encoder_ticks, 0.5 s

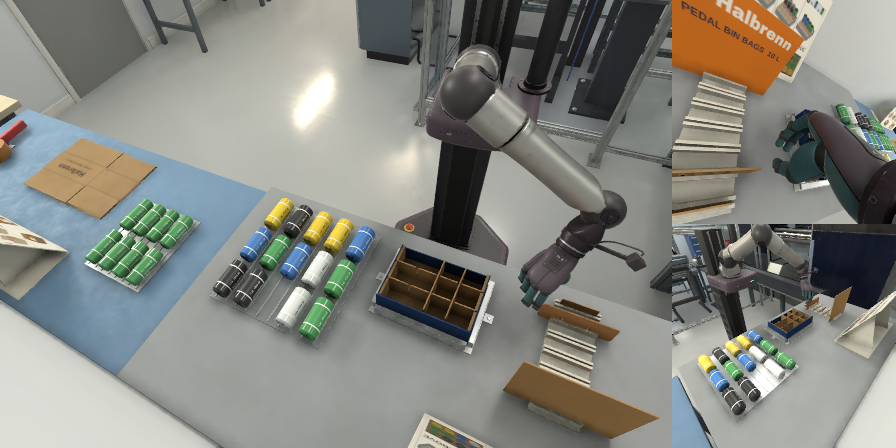R joints -3 66 56 93 81 -78 -52, 533 259 97, 1 -1 -100, 84 -54 2, 16, tips 15 31 124, 24 62 125, 6 63 125, -10 40 66, -21 39 60. Torso joints 755. Base. Camera 1073 86 955, -55 -31 -78, -37 92 -11
2014,2799,2687,3109,2972,1157,1451,16,15,31,124,24,62,125,6,63,125,-10,40,66,-21,39,60,755,0,0,2048

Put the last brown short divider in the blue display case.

1947,2836,2694,3062,2890,1285,1261,16,15,31,124,24,62,125,6,63,125,-10,40,66,-21,39,59,756,0,0,2048
